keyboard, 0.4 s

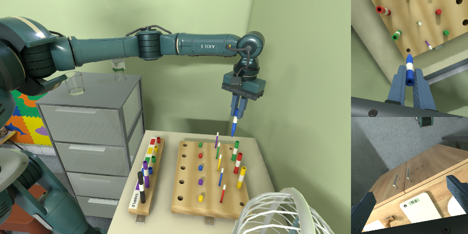R -314 171 -75, 0 100 0, 38 0 92, 110. L 200 331 540, 0 100 -1, -70 1 72, 12. Base. Camera 483, 1 54 84, 100 -2 0

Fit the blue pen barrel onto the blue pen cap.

L> a78 r14 s31 x12
